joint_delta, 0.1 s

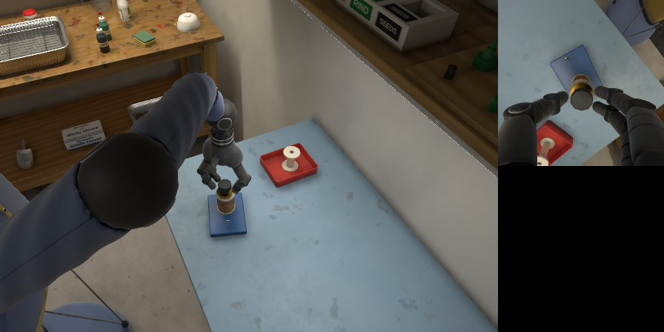R joints 130 6 -118 102 -59 33 42, 693 129 135, 0 1 -100, -81 58 0, 44, tips 0 -34 176, 15 33 178, -15 32 178. Torso joints 556. Base. Camera 612 -594 1017, 14 66 -74, 98 -20 1

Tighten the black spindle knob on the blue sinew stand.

R525488466503547515262499t500500500i500500500m500500500 B500500500
